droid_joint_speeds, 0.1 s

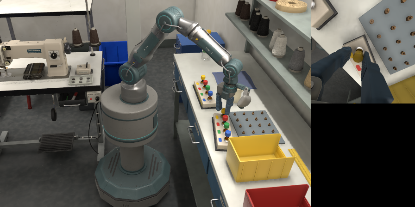R joints 23 28 95 0 57 104, 548 -224 77, 0 0 -100, 79 -61 0, 32. Torso joints 14. Camera 357 -1580 1025, -10 82 -56, 99 12 0

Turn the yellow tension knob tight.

[0.01, -0.01, -0.08, 0.00, 0.09, -0.01, 0.64, 0.000]
